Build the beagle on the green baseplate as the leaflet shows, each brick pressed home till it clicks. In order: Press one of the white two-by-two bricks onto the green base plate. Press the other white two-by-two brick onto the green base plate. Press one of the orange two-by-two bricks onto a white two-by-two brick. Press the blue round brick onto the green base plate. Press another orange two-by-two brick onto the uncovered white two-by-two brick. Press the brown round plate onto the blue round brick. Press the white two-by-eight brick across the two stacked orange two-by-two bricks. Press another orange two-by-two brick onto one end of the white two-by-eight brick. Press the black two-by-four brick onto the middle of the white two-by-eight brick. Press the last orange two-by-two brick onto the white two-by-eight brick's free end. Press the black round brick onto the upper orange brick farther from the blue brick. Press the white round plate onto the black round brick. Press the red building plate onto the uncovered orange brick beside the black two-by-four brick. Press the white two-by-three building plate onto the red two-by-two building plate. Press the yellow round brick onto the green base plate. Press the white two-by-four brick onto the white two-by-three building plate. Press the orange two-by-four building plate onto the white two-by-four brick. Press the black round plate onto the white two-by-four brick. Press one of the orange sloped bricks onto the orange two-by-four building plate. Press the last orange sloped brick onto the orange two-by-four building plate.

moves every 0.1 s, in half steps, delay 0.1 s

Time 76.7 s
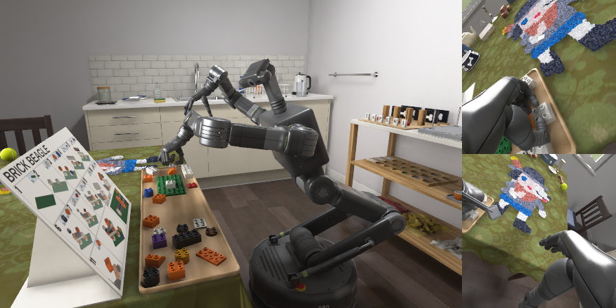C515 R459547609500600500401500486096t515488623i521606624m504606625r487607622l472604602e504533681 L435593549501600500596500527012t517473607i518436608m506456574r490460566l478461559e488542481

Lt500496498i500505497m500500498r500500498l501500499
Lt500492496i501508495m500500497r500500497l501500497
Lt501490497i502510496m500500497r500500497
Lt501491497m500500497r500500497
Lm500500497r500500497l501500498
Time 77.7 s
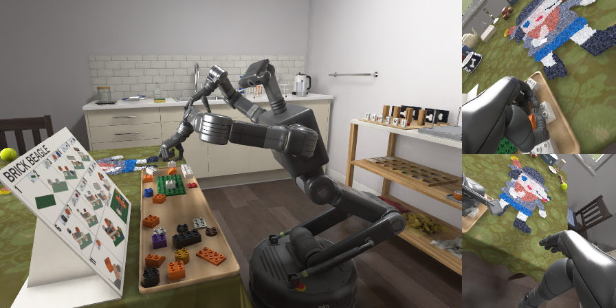C515 R459547609500600500401500486096t515488623i521606624m504606625r487607622l472604602e504533681 L435588548501600500596499527008t517470607i518438608m506456567r490460560l479460554e489539480

L511478412m500500497r500499498l500499498
L511494405
L511504405
L511512417m500499499r499499499l500499499e540512435
L509524434
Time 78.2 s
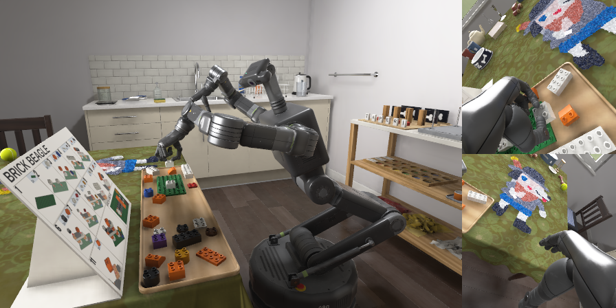C515 R459547609500600500401500486096t515488623i521606624m504606625r487607622l472604602e504533681 L437583526500600500596500527008t517470607i518438608m507456563r490459557l478459552e498539462

L505528458
L504530479
L503520495
L503508499
hold
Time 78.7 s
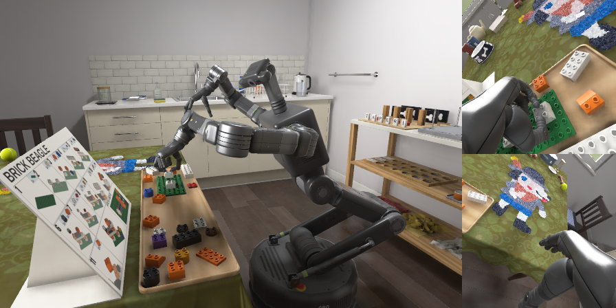C515 R459547609500600500401500486096t515488623i521606624m504606625r487607622l472604602e504533681 L438590516500600500596500527008t517470607i518438608m506455563r490458556l478458551e503543454

hold
hold
L502498501
L501500503
L501502503
L500502500
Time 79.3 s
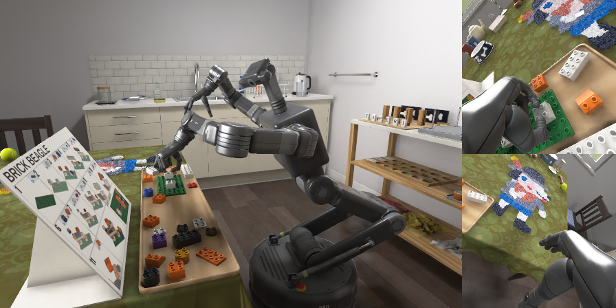C515 R459547609500600500401500486096t515488623i521606624m504606625r487607622l472604602e504533681 L438590516500600500596500527008t517470607i518438608m506455563r490458556l478458551e502543454

L499500497
L502500494
L504500493
L507500497
L506502502
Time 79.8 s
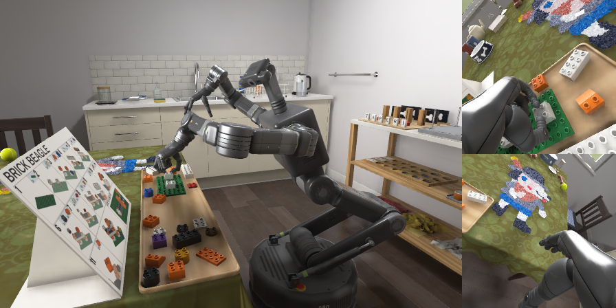C515 R459547609500600500401500486096t515488623i521606624m504606625r487607622l472604602e504533681 L438590516500600500596500527008t517470607i518438608m506455563r490458556l478458551e503543454

L503504502
L502508501500502500500
L500508500
L500508500500500500500
hold
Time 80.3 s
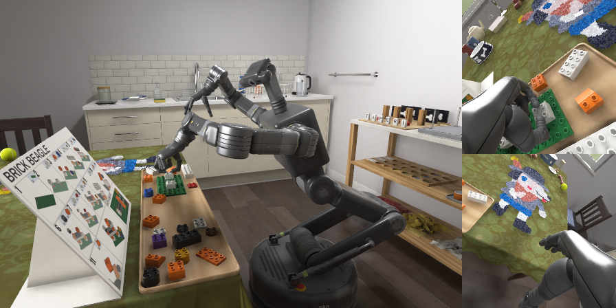C515 R460546609500600500401500486096t515488623i521606624m504606625r487607622l472604602e504533681 L438591516500600500597500526008t517470606i518438608m506455563r490458556l478458551e503543454

hold
L501512498
L501518498
L501524498
L501528498
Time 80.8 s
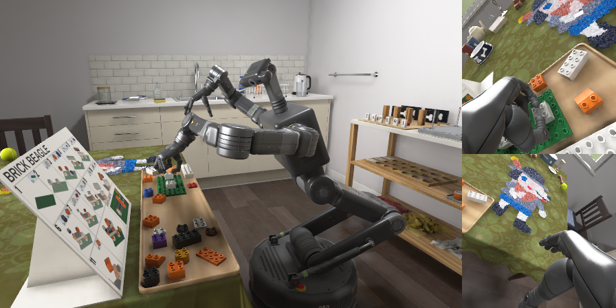C515 R460546609500600500401500486096t515488623i521606624m504606625r487607622l472604602e504533681 L438591516499600500596501526008t517469606i518438607m506455563r490458556l478458551e503544454

L501528498
L501524498
L500514500
L500504500
L500502500
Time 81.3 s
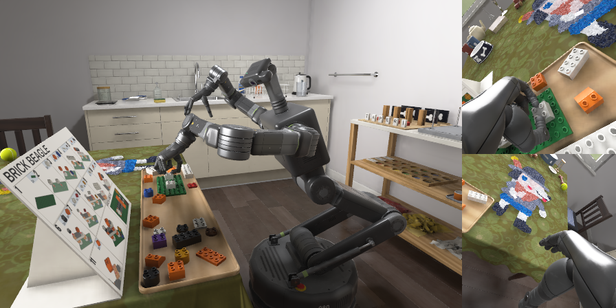C515 R460547609500600500401500486096t515488623i521606624m504606625r487607622l472604602e504533680 L438592516499600500596501526008t517469606i518438607m506455563r490458556l478458551e503545453

hold
hold
hold
L503500499t500494498i501508497
L503498499t500498499i500503499e501490503
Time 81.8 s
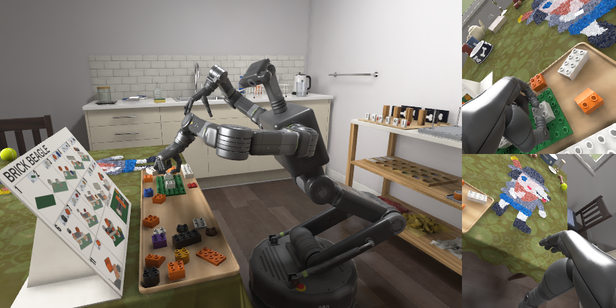C515 R459546609500600500401500486096t515488623i521606624m504606625r487607622l472604602e504533681 L438592516499600500596500526008t517469606i518438607m506455563r490458556l478458551e502544454

Lt500501500i500499500e501490503
L501496498t500502500
L494482498t500503500i500498500
L481468497500502500500t500503500i500496500m500500501
L451472495500504500500t499506501i499493500m500501503r500501502l500501501
